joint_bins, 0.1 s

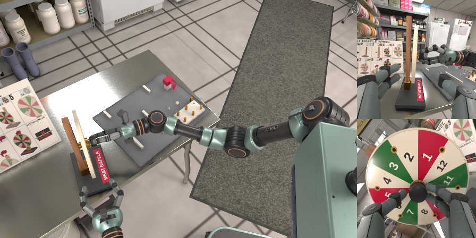R joints 31 5 64 89 -37 58, 771 -147 214, 82 57 0, 36 -51 -78, 38, tips 0 -28 145, 12 27 146, -12 27 146. L joints 27 -4 71 78 -55 12, 695 16 216, 57 -82 -4, -82 -57 0, 69, tips 0 44 146, 12 -42 147, -12 -42 147. Torso joints 762. Base. Camera 438 333 1127, 6 -58 -81, -98 -20 8

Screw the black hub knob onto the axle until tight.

128 128 128 129 128 86 77 128 128 128 128 128 128 128 128 128 128 128 128 128 128 128 140 128 128 128 128 128 128 128 128 128 128 128 128 128
